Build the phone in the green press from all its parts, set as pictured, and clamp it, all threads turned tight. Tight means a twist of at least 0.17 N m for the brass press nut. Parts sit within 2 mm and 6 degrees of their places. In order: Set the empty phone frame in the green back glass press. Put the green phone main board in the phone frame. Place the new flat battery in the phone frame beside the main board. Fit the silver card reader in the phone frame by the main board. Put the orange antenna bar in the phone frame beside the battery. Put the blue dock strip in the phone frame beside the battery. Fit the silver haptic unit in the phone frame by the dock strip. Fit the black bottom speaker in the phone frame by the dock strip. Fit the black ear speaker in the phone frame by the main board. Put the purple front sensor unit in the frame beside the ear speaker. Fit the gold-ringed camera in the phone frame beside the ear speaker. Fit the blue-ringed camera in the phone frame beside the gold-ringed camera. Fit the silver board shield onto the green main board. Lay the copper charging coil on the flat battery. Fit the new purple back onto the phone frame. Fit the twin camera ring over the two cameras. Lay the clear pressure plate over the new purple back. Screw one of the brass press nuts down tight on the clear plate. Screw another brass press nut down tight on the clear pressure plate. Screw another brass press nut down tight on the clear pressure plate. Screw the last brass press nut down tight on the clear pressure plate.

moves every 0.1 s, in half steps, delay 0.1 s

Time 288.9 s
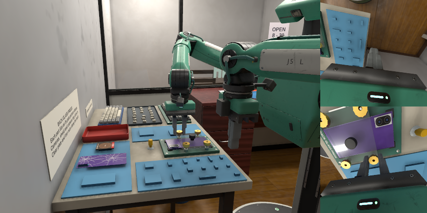C516 R516584450499600500400499499024e533498537 L545561374499600500516500401000e602507301

R502498508502616499500e510470483
R502498508502614499500e513466478
R504498507502614499500e513466480
R504498507500616500500e515468479
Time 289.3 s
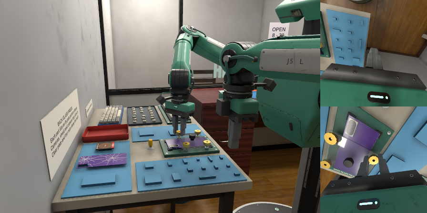C516 R516584450499600500432499573024e535491533 L545561374499600500516500401000e602507301

R504498507500616500500e517466477
R504498507499614498500e516466475
R504498507499616498500e507486486
R504498507502616499500e504492491
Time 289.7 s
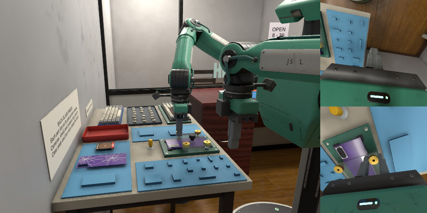C516 R516584450498600499509501600024e539483529 L545561374499600500516500401000e602507301

R503498505500614500500e499502496
R503498505500608500500
R503498505499594498500
R502498506500558500500
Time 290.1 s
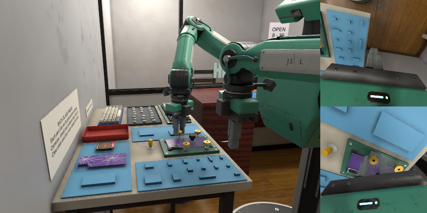C516 R516584450498600500579501562024e540481527 L545561374499600500516500401000e602507301

R502498506502516499510
R502498506502458499506
R503498505500410500500
R502500501500388500500
